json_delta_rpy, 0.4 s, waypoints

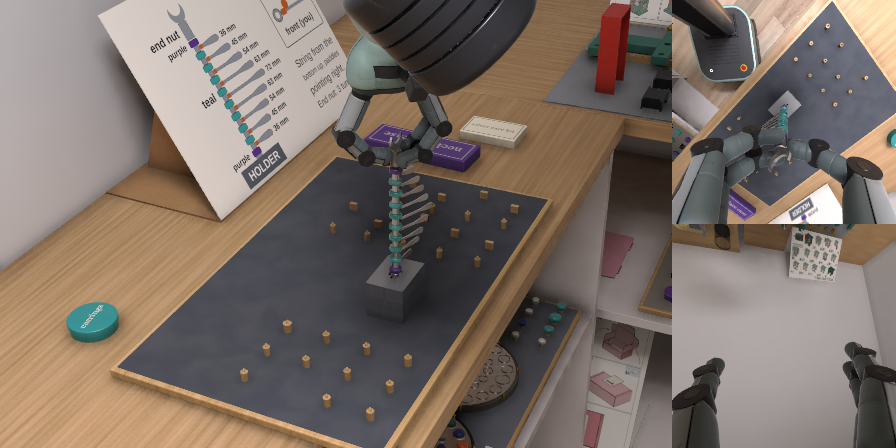R 102 -430 1647, 79 -46 -39, 52 85 5, 126, tips 0 -75 146, 12 74 147, -12 74 147. L 311 394 1011, 0 0 -100, 13 99 0, 0, tips 0 10 129, 12 -7 131, -12 -6 130. Base. Camera -568 797 1537, 80 -30 -53, -38 -92 -5

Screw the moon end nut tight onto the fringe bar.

{"right": {"position": {"x": -0.1, "y": -0.1, "z": 0.0}, "rotation": {"roll": 0.1, "pitch": 0.0, "yaw": 0.0}}, "left": {"position": {"x": 2.2, "y": -1.3, "z": -0.2}, "rotation": {"roll": -0.1, "pitch": 0.0, "yaw": -50.9}, "thumb": {"thumb_x": 0.0, "thumb_y": -1.9, "thumb_z": -0.8}, "index": {"index_x": 0.0, "index_y": 1.6, "index_z": -1.2}, "middle": {"middle_x": 0.0, "middle_y": 1.2, "middle_z": -0.8}}}
